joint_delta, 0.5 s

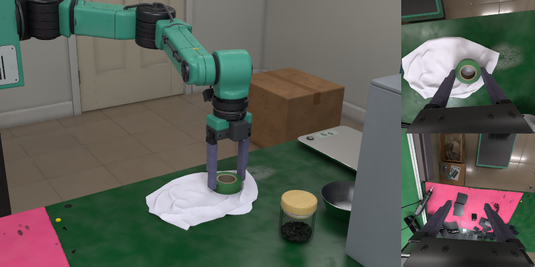R joints -12 125 39 109 130 -97 38, 398 -282 267, 0 0 -100, 0 100 0, 80. L joints 82 60 -87 77 87 -86 17, 515 403 22, 0 0 -100, 0 100 0, 60. Torso joints 620. Camera 1280 -154 523, -77 50 -39, 53 84 2

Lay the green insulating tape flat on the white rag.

L497500500500499504500516
